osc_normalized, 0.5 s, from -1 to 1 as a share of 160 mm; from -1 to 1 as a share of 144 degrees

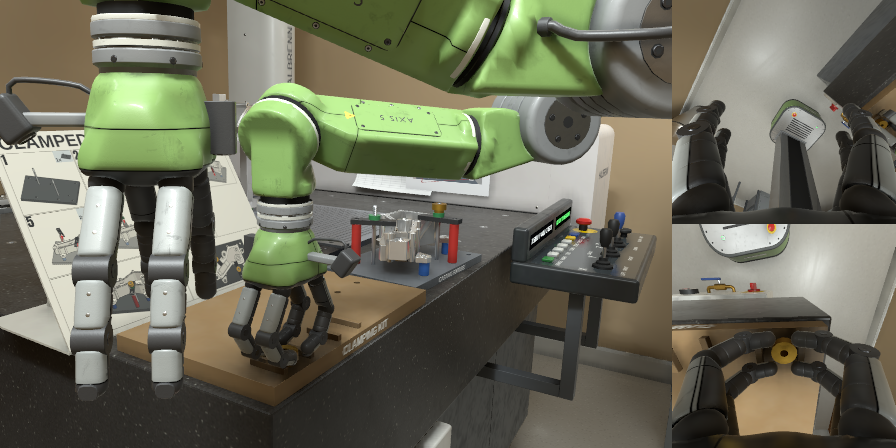R 472 139 880, 0 0 -100, 13 99 0, 15, tips 19 -16 131, 18 15 130, -18 15 130, -18 -15 131. L 415 397 1024, 0 0 -100, 49 -87 0, 126, tips 18 74 147, 18 -74 147, -18 -74 147, -18 74 147. Base. Camera 174 664 1157, 40 -89 -20, -91 -42 2

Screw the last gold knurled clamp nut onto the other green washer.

[-0.001, 0.002, -0.016, 0.000, 0.000, 0.000, 1.00, 0.000, 0.035, 0.001, 0.000, -0.044, 0.001, 0.000, -0.044, 0.001, 0.000, 0.044, 0.001, 0.000, 0.000, 0.000, 0.000, 0.000, 0.000, -1.00, 0.000, 0.000, 0.000, 0.000, 0.000, 0.000, 0.000, 0.000, 0.000, 0.000, 0.000, 0.000, 0.000, 0.000, 0.000]
